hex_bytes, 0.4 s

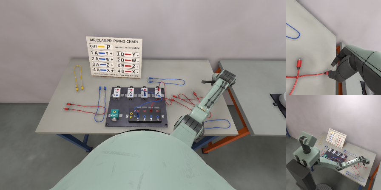R 499 723 547, 21 97 -6, 35 -2 94, 8, tips 20 36 148, 21 76 149, 8 52 89, -13 48 79. Base. Head 0 56. Camera 810, 0 83 56, 100 0 0

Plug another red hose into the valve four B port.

6A68988496BE76E35CFC58028737E480479A7E68018067DE8008017D9800800800800800
